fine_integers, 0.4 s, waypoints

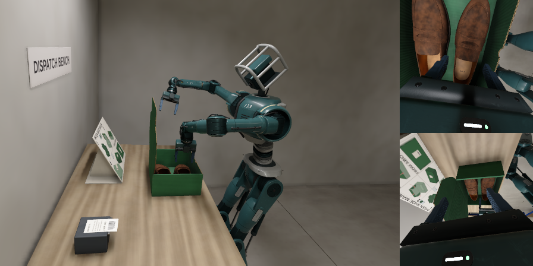R 489 -382 341, 18 47 -86, -98 -1 -21, 90. L 419 -24 144, -1 -18 -98, -100 7 -1, 80. Base. Camera 687 1341 733, -23 -93 -29, -97 21 10
48866,-38215,34113,-19244,18086,2654,9000,41944,-2353,14397,20520,-21958,1937,8019,0,0,0

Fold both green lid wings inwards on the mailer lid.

48916,-38157,34193,-19246,18089,2641,9000,45162,11468,22183,21209,-19884,3541,8019,-3,4,0
